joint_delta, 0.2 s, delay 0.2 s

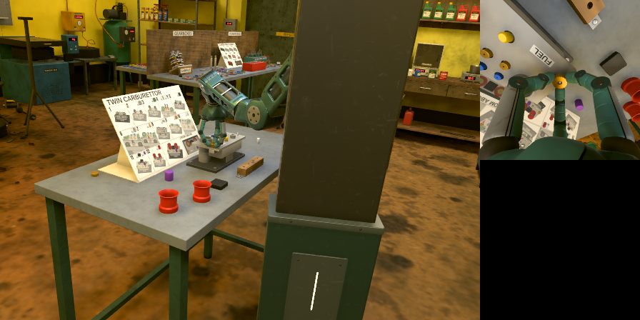R joints -48 30 78 -32 -84 -127, 460 335 110, 0 1 -100, -99 15 0, 20, tips 0 -19 152, 17 10 152, -15 9 151. Torso joints 816. Base. Camera -865 131 545, 94 7 -35, 10 -99 7

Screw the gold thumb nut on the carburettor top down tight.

R490635246434263991485t500511495i489493494m510494494 B500500500
